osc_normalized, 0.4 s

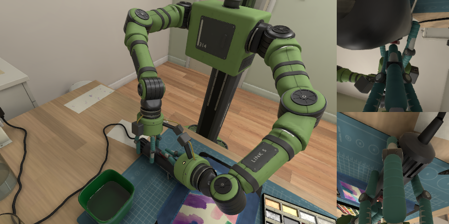R 549 95 30, 20 19 -96, -44 -86 -26, 62. L 534 160 80, -15 -90 -42, 89 6 -45, 2. Camera 801 376 544, -58 -49 -65, -69 71 8

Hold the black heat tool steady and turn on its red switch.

[0.000, 0.000, 0.000, 0.000, 0.000, 0.000, -0.04, 0.016, 0.099, 0.215, 0.000, 0.000, 0.000, 0.99]
